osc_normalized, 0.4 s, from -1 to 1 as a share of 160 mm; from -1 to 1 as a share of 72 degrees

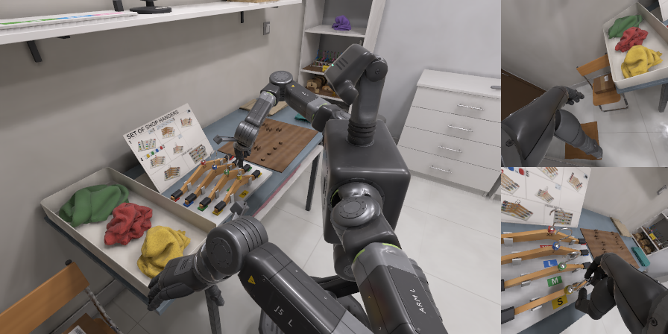R 400 -265 173, 1 0 -100, 35 -94 0, 10, tips 17 29 107, 18 65 107, 7 43 74, -10 40 66, -21 39 59. L 355 382 293, 0 0 -100, -100 0 0, 96, tips 15 12 123, 21 -106 124, 4 -106 125, -13 -107 122, -28 -104 102. Base. Camera 186 653 806, 15 -81 -57, -98 -18 0

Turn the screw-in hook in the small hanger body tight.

[0.002, 0.005, 0.028, 0.002, 0.001, 0.050, 0.80, 0.000, 0.000, 0.000, -0.007, 0.004, 0.003, 0.000, 0.000, 0.000, 0.000, 0.000, 0.000, 0.000, 0.000, 0.000, 0.006, 0.003, -0.003, -0.001, 0.002, 0.000, -1.00, 0.000, 0.000, 0.000, 0.000, 0.000, 0.000, 0.000, 0.000, 0.000, 0.000, 0.000, 0.000, 0.000, 0.000, 0.000, 0.000, 0.000, 0.000]
